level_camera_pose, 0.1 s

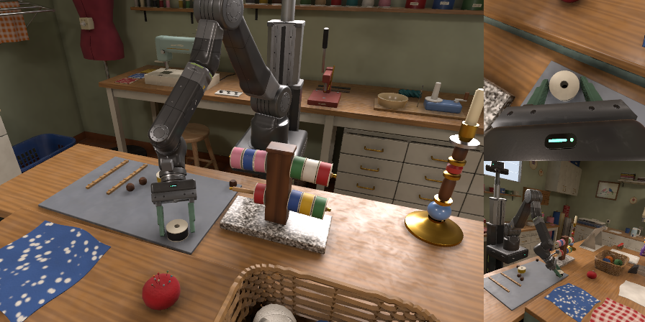R -159 545 637, 14 71 -70, -98 0 -19, 63. Base. Camera 570, 0 48 88, 100 0 0
R460636409514571430402500481063 B500500500

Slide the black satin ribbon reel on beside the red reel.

R460636409514571430402500481023
